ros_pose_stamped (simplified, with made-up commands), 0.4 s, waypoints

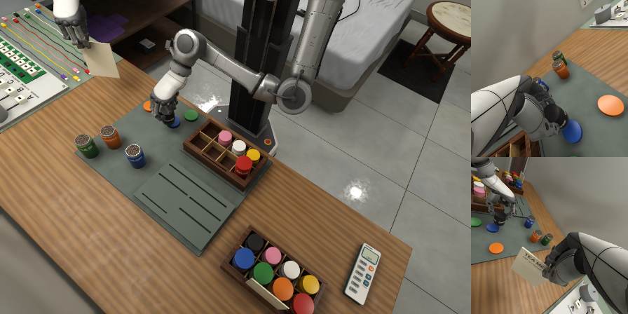R 523 -306 222, 1 0 -100, 77 64 1, 0, tips 18 46 133, 25 60 134, 7 58 132, -11 43 71. L 496 -6 102, 0 -1 -100, -100 4 0, 35, tips 14 -23 134, 26 -75 135, 7 -75 135, -11 -45 62. Base. Camera 858 465 770, -47 -24 -85, -59 80 10
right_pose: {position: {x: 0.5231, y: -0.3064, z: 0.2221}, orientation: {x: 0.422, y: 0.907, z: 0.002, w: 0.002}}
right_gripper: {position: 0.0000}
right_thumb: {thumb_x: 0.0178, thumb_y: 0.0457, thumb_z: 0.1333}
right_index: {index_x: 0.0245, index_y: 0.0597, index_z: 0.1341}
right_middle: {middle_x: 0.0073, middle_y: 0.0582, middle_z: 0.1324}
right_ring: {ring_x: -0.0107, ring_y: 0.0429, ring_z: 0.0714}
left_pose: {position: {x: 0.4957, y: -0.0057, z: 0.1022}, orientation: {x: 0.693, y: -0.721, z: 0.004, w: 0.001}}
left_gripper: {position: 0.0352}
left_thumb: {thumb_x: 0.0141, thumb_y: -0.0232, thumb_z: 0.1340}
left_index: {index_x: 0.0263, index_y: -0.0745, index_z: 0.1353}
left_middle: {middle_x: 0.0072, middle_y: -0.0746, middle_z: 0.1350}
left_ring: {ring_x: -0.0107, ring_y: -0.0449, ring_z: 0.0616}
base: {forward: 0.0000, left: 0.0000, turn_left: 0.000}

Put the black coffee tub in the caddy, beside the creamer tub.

right_pose: {position: {x: 0.5234, y: -0.3070, z: 0.2220}, orientation: {x: 0.419, y: 0.908, z: 0.006, w: 0.002}}
right_thumb: {thumb_x: 0.0220, thumb_y: 0.0659, thumb_z: 0.1245}
right_index: {index_x: 0.0229, index_y: 0.0498, index_z: 0.1300}
right_middle: {middle_x: 0.0061, middle_y: 0.0492, middle_z: 0.1276}
right_ring: {ring_x: -0.0106, ring_y: 0.0429, ring_z: 0.0715}
left_pose: {position: {x: 0.4601, y: 0.0788, z: 0.1225}, orientation: {x: 0.707, y: -0.708, z: 0.004, w: 0.000}}
left_gripper: {position: 0.0209}
left_thumb: {thumb_x: 0.0181, thumb_y: -0.0631, thumb_z: 0.1198}
left_index: {index_x: 0.0233, index_y: -0.0549, index_z: 0.1292}
left_middle: {middle_x: 0.0064, middle_y: -0.0547, middle_z: 0.1270}
left_ring: {ring_x: -0.0107, ring_y: -0.0471, ring_z: 0.0601}
